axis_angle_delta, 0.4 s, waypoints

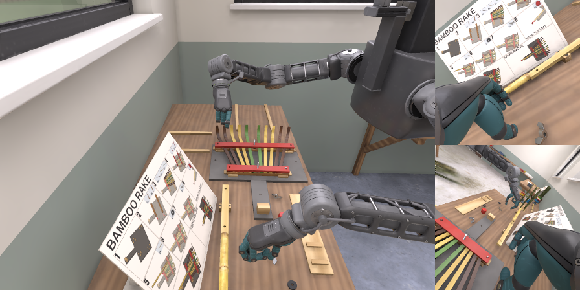R 622 -51 181, 0 0 -100, 9 100 0, 25, tips 16 19 106, 16 75 108, 6 43 74, -10 40 66. L 605 421 50, 0 0 -100, -99 17 0, 37, tips 15 -22 124, 24 -74 125, 7 -74 125, -10 -40 66. Base. Camera 771 818 650, -11 -84 -54, -99 14 0

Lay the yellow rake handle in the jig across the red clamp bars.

right position: 0.0 0.0 0.0; rotation: 0.15 -0.58 -0.80 0.1; gripper: 2.5; thumb: 0.0 0.0 0.0; index: 0.0 0.0 0.0; middle: 0.0 0.0 0.0; ring: 0.0 0.0 0.0
left position: 7.1 -5.6 -0.2; rotation: 0.51 -0.86 0.01 0.2; gripper: 3.0; thumb: 0.1 -0.3 0.0; index: 0.0 0.3 0.0; middle: 0.0 0.3 -0.1; ring: 0.0 0.0 0.0
base: 0.0 0.0 0.0
